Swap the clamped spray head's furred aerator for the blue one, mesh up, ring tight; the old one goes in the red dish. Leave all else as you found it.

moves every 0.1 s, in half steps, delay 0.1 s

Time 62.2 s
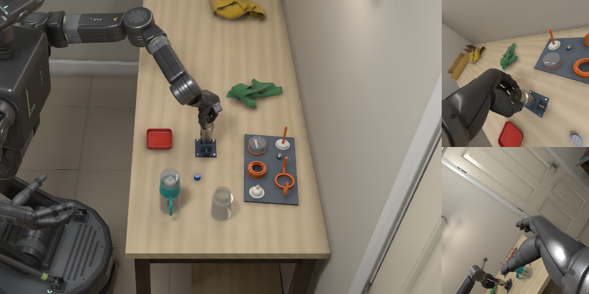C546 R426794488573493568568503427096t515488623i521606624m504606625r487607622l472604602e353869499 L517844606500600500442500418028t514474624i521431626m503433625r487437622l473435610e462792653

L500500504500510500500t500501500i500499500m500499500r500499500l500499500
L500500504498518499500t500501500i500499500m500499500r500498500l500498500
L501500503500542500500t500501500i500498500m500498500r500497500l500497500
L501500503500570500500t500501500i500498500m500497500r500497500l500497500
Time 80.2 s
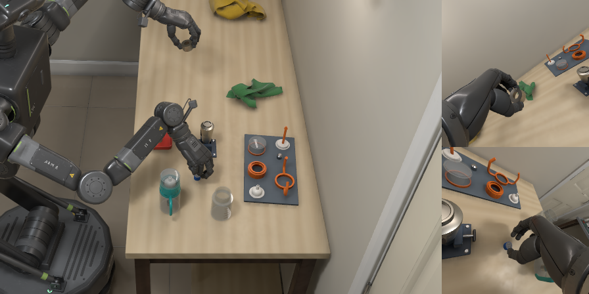C546 R512868573500600500584500446027t515527624i524569625m506569625r490540566l479539559e437844532 L498810659529596500404529500028t515474625i521431626m504433625r487439622l472437609e423786727

R497524498
Ri500501500m500501500
hold
hold
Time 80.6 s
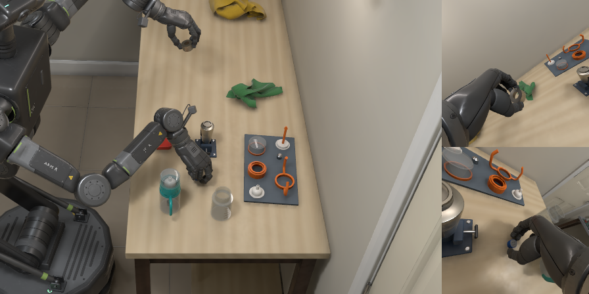C546 R511873573500600500584500446028t515525624i524568625m506568625r490540566l478539560e436846532 L498810659529596500404529500028t515474625i521431626m504433625r487439622l472437609e423786727

Rt500504500i500496500m500495500
Rm500496500
Ri500496500m500496500
Rt500503500i500495500m500495500
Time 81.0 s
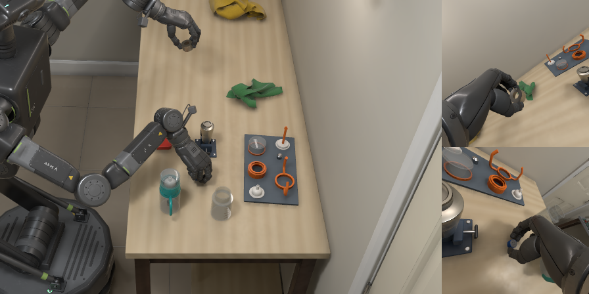C546 R511872573500600500584500446020t515529624i524564625m506564625r490540566l478539560e436846532 L498810659529596500404529500028t515474625i521431626m504433625r487439622l472437609e423786727

Rt500503500
Ri500495500m500495500
Rt500499500i500499500m500499500
Rt500506499i499497499m500498499r500500499l501500499
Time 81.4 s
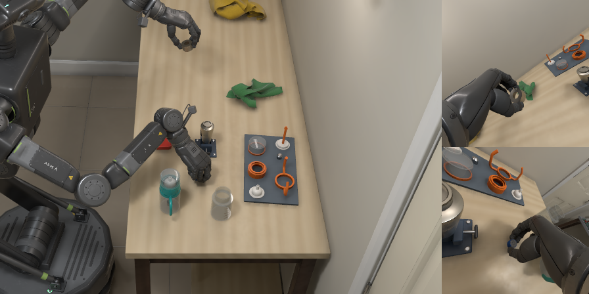C546 R511872573500600500584500446016t515529624i524560626m506560626r490540566l478539560e436846532 L498810659529596500404529500028t515474625i521431626m504433625r487439622l472437609e423786727

Rt501514496i499495498m500495497r500500497l501500497
Rt502518495i499493498m499493497
Rt502516495i499493497r500500497l501500497
Rt501516495i499491497m499492497r500500497l501500497
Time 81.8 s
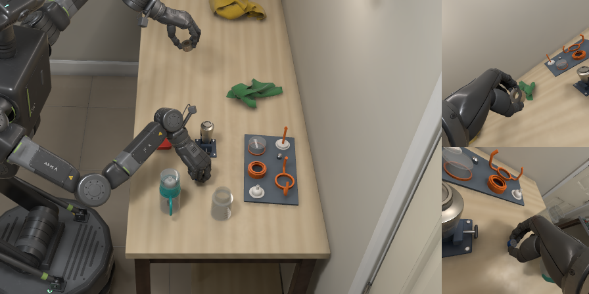C546 R511872573500600500584500446013t515532624i524561625m506560625r490540563l479539557e436846532 L498810659529596500404529500028t515474625i521431626m504433625r487439622l472437609e423786727

Rr500500497
Rr500500497l500500498
hold
R498496499r500501497l500500498
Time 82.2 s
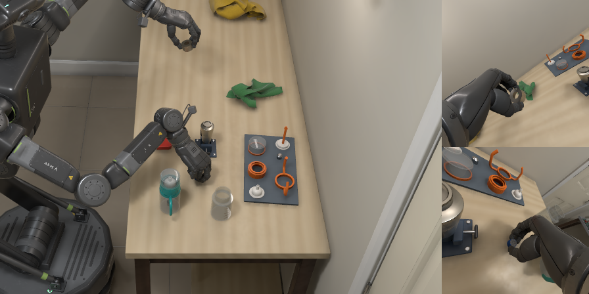C546 R511872573500600500584500446012t515532624i525560625m505559625r490540560l479539554e436846532 L498810659529596500404529500028t515474625i521431626m504433625r487439622l472437609e423786727

R498482499
R498464499499500497500
R497442505501500489500r500501498l500501499e512478495
R498428512503500483500
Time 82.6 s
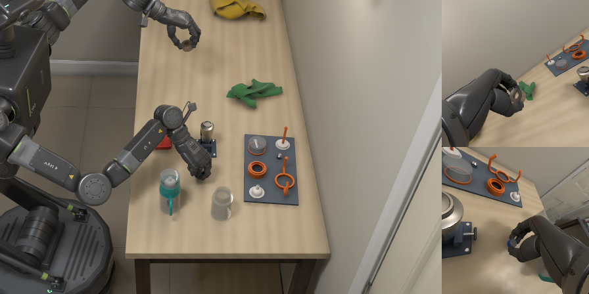C546 R511868574501600500584499446012t515532624i525560625m505559625r490541558l479539553e437845532 L498810659529596500404529500028t515474625i521431626m504433625r487439622l472437609e423786727

R497418521506500473500
R498414529508498465500i498491497m501494497r499501499l500501499
R499416534507490463500
R501422535502480467500
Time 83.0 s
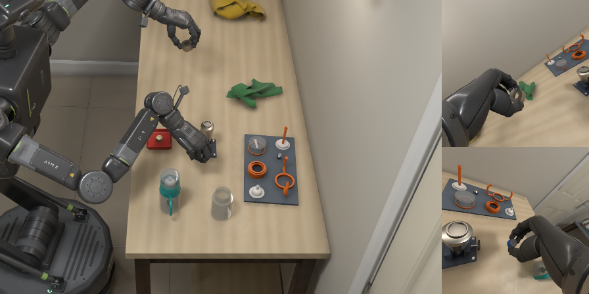C546 R512851579523597505583483447013t515532624i525560625m506559625r490542556l478541551e439841531 L498810659529596500404529500028t515474625i521431626m504433625r487439622l472437609e423786727

R501440530497470477500
R501458523493464487500
R502474517490460494500e500482475
R502476517489460496500e501480473
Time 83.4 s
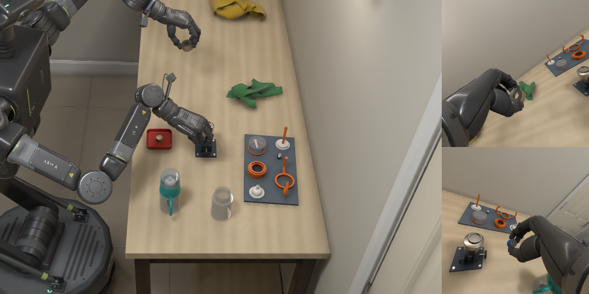C546 R513841585532594507591472469013t515532624i525560625m507559625r490542556l478541551e439838528 L498810659529596500404529500028t515474625i521431626m504433625r487439622l472437609e423786727

R502478517489460496500
R501478519489460496500
R501476519489460496500
R500476516489460496500
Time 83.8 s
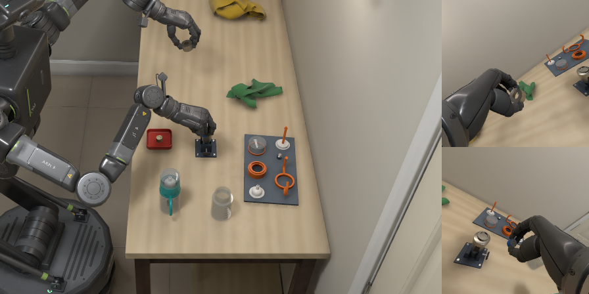C546 R514837589532594508595468497013t515532624i525560625m507559625r490542556l478541551e439835524 L498810659529596500404529500028t515474625i521431626m504433625r487439622l472437609e423786727

R501478514488460498500 Lt503477492
R502478517489460499500
R506484526488464505500
R507494536488468514500
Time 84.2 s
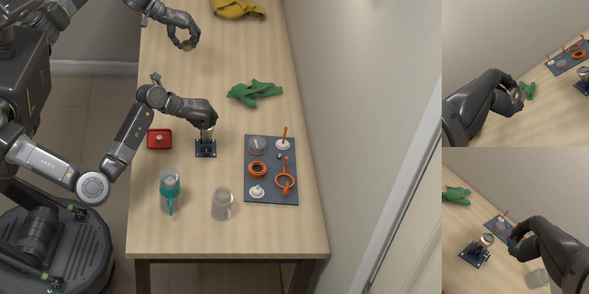C546 R515834593530595508592469524013t515532624i525560625m507559625r490542556l478541551e440831522 L498810659529596500404529500028t515474624i521431626m504433625r487439622l472437609e423786727

R510506547489478524500
R513516551489490533500
R511520545489498533500
R508518539491500529500
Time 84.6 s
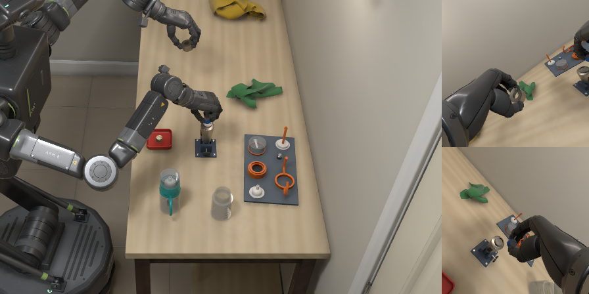C546 R517837602510599503593489535013t515532624i525560625m507559625r490542556l478541551e446823535 L498811659529596500404529500028t515474624i521431626m504433625r487439622l472437609e423786727

R504522525494500519500
R501522514498500512500
R499516502
R498504499
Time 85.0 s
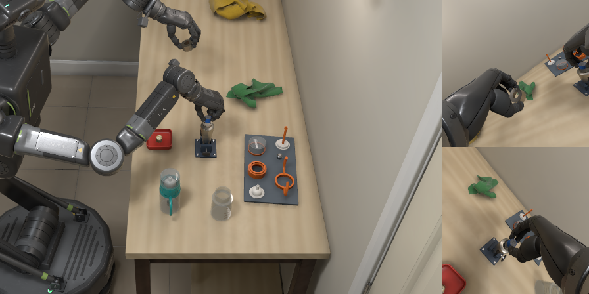C546 R517841606500600500593500536013t515532624i525560625m507559625r490542556l478541551e447821541 L498810659529596500404529500028t515474624i521431626m504433625r487439622l472437609e423786727

Rt502516495i497490497m499494498r500501500l500501500
hold
hold
R497500496
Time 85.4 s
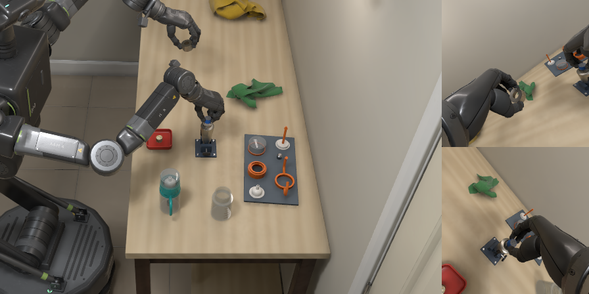C546 R518841606500600500593500536013t516532624i523561626m506559625r490543556l478542551e447821541 L498810659529596500404529500028t515474624i521431626m504433625r487439622l472437609e423786727

R497504496498502499500
R497506496
R498506499
R498506499
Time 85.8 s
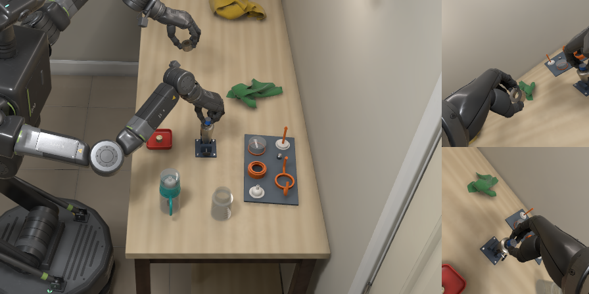C546 R518842606500600499594500535013t516532624i523561626m506559625r490543556l478542551e447822541 L498810659529596500404529500028t515474624i521431626m504433625r487439622l472437609e423786727

R497506496
R497506496
R497504498
R498502499
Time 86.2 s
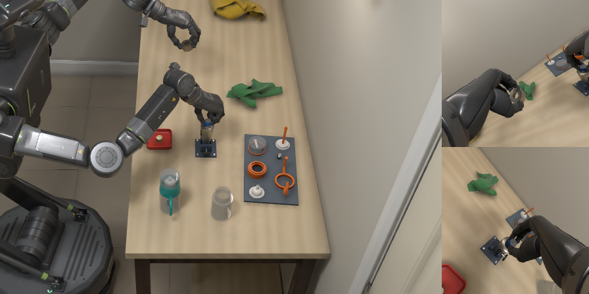C546 R518844606500600499594500535013t516532624i523561626m506559625r490543556l478542551e447823541 L498810659529596500404529500028t515474624i521431626m504433625r487439622l472437609e423786727

hold
Lt502477494m500507497
hold
Rt500516495
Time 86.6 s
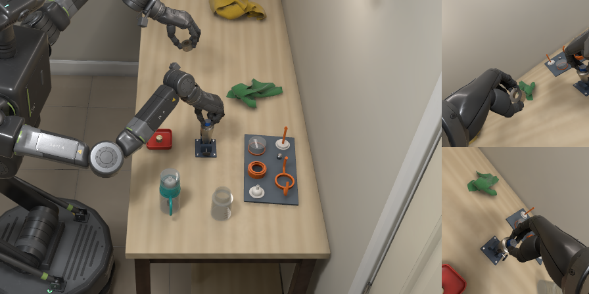C546 R518844606500600499594500535012t516532624i523560626m506559625r490543556l478542551e447823541 L498810659529596500404529500028t515475625i521431626m504433625r487439622l472437609e423786727

R497500498502498501500t500508498i499495498m500497499
R497500498502496501500t501500500i500500501m500499500
R497500498500494500500t500499500i500501500m500501500
R498500499500492500500t500499500i500502500m500502500
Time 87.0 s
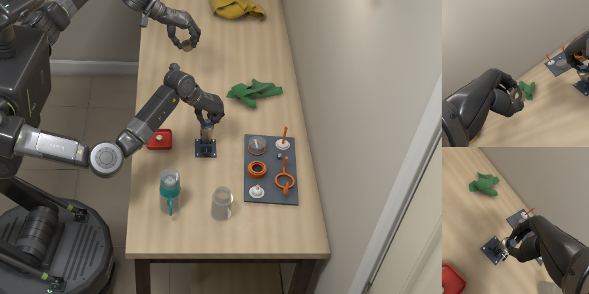C546 R518844606500600500593500537015t516530624i524562626m506559625r490543556l478542551e447823541 L498810659529596500404529500028t515475625i521431626m504433625r487439622l472437609e423786727

R498500499500490500500t500499499i500502499m500503500
R499500497500492500500t500498500i500503500m500504501
R497490498500494500500t499491500i500509500m500513501r500498503l501498502e501490494
R497476498t499493500i500508500m501515501r500497504l500499503
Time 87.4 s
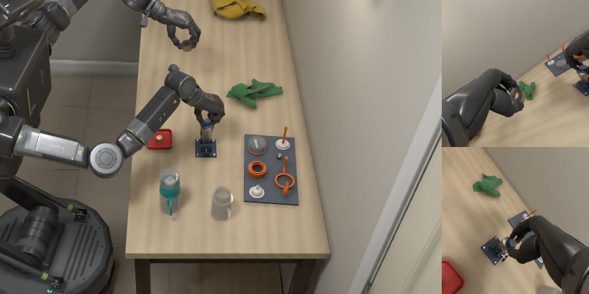C546 R518844606500600499591500542023t516527624i524566626m506563625r490542557l478542552e447823540 L498811659529596500404529500028t515475625i521431626m504433625r487439622l472437609e423786727

R496456495501500498500m501512500r500499506l501498505
R491440488m501502500r500500504l500499503
R476440466501506494500m500498500r500500502 L499500490498498499500
R457452433503514490500r500500502l500500502 L504504477496492500500
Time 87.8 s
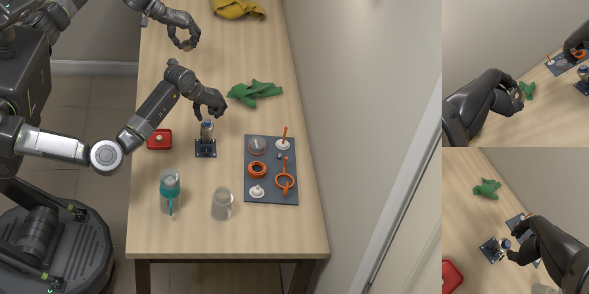C546 R516834604502600500591498541035t515522624i524572626m507573625r490541562l478540556e447818538 L498811658529596499404529500028t515475625i521431626m504433625r487439622l472437609e423786727

R442468403503522486500r500500502 L512514454493482501500
R433474387504524484500r500500502 L522522432488472500500
R426476381504526484500r500500502l501500501 L529530415483464502500e580474421
R425478380504526484500l501500501 L533534404478458502500e587472402
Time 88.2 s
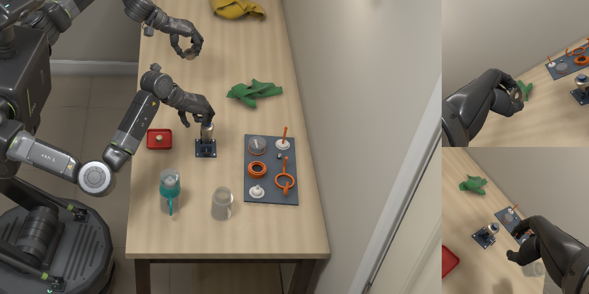C546 R504829584513599502596487526035t515522624i524572626m506572625r490540565l478540558e440824517 L502815647529596497406527482028t515475625i521431626m504433625r487439622l472437609e435783717

R426478383504526484500 L536536399478456502500
R426478386503526483500r500500501l500500501 L535538396478454502500
R432480396503524486500l500499501e434504413 L534538398480454503500
R440482407502520488500 L533538399481454505500
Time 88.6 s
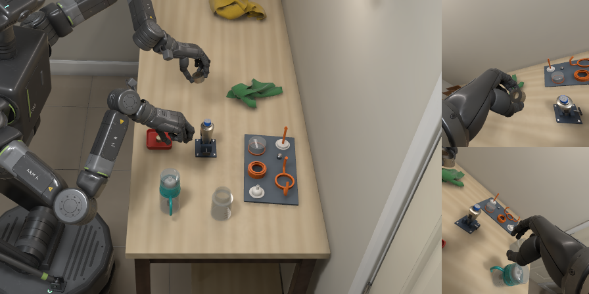C546 R491825562524597501597476509035t515522624i524572626m506572625r490540566l478539559e428827499 L510823627529595492416521450028t515475625i521431626m504433625r487439622l472437609e451781694

R452486425502516492500 L533538411489456512500
R465488448501512494500 L529538427496458523500
R478492469500508496500 L525536443503462531500
L520534456507468533500
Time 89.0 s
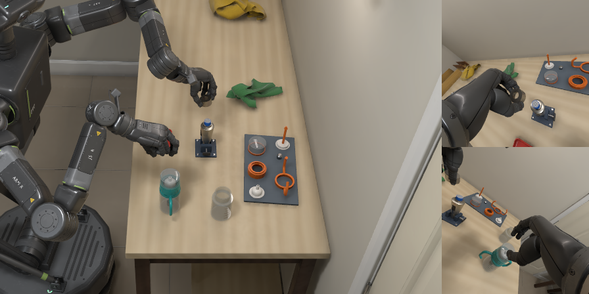C546 R484823550530595500595470500035t515522624i524572626m506572625r490540566l478539560e419827489 L516831611517598495432508427028t515475625i521431626m504433625r487439622l472437609e460785669

L515528469507474529500
L509518480504482521500
L506508490502488513500
L502502497e497496476
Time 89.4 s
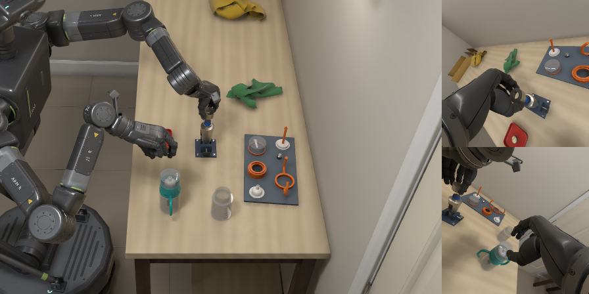C546 R484823549530595500595470500035t515522624i524572626m506572625r490540566l478539560e419827489 L518835606501600500442500419028t515475625i521431626m504433625r487439622l472437609e461788654

Le499494490
hold
L498498503
hold
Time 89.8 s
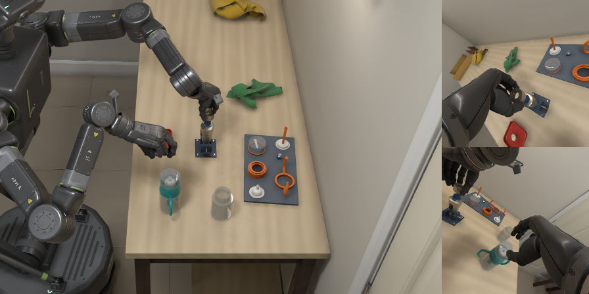C546 R484823549530595500595470500035t515522624i524572626m506572625r490540566l478539560e419827489 L518836606501600500442500418028t515475625i521431626m504433625r487439622l472437609e461787653

hold
R498498503 L498496503
R497498505 L499496506
Lt501477493
L497498505
hold
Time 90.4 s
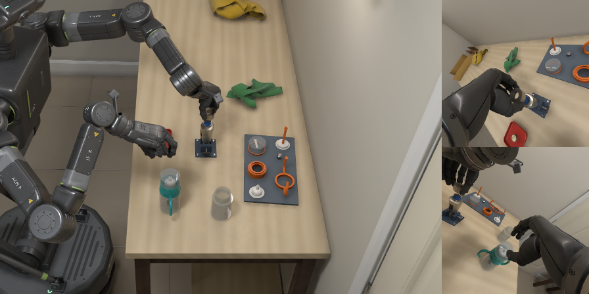C546 R484823550530595500595470500035t515522624i524572626m506572625r490540566l478539560e419827489 L518836606501600500442500418028t515475625i521431626m504433625r487439622l472437609e461787653

L498498503
hold
L499510502
L497524501502500501500
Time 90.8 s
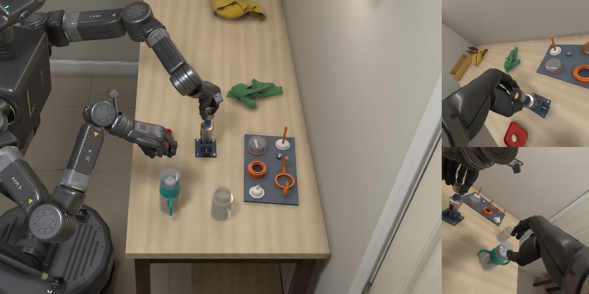C546 R484823550530595500595470500035t515522624i524572626m506572625r490540566l478539560e419827489 L518836606501600500442500418028t514474625i521431626m504433625r487439622l472437609e461787653

L495534502
L496534503
L496528503
L498520503
